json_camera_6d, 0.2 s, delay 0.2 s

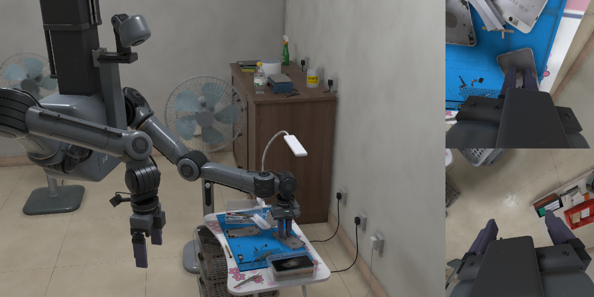R -190 265 1245, 2 93 37, -23 37 -90, 94. L 229 314 1783, 2 93 37, 99 -7 12, 17. Base. Camera 1480, -2 -93 -37
{"right": {"position": [-0.190, 0.265, 1.245], "rotation": [0.973, 0.064, -0.223, -0.231, 0.367, -0.901], "gripper": 0.094}, "left": {"position": [0.229, 0.314, 1.783], "rotation": [-0.134, -0.366, 0.921, 0.991, -0.071, 0.116], "gripper": 0.017}, "base": [0.000, 0.000, 0.000]}

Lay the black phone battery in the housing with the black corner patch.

{"right": {"position": [-0.190, 0.265, 1.245], "rotation": [0.973, 0.064, -0.223, -0.231, 0.367, -0.901], "gripper": 0.094}, "left": {"position": [0.189, 0.279, 1.792], "rotation": [-0.014, -0.373, 0.928, 0.999, -0.041, -0.001], "gripper": 0.017}, "base": [0.000, 0.000, 0.000]}
